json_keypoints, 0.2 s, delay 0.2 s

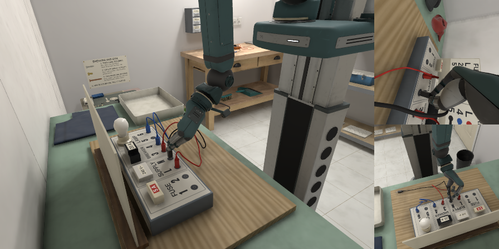R 537 82 113, 54 -40 -74, 59 80 0, 0, tips 15 37 124, 16 52 126, 7 44 63. Camera 697 591 461, -34 -81 -47, -91 41 -5
{"arm": {"points": [471.6, 129.2, 201.9, 530.6, 73.6, 112.9, 542.5, 89.7, 113.0], "thumb": [14.7, 36.5, 124.0], "index": [16.3, 52.5, 125.8], "middle": [6.5, 43.9, 63.1]}}

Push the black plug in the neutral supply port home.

{"arm": {"points": [471.1, 129.3, 192.9, 530.0, 73.6, 103.8, 541.8, 89.8, 103.9], "thumb": [16.3, 49.3, 119.6], "index": [19.5, 38.1, 120.0], "middle": [6.5, 44.7, 62.8]}}
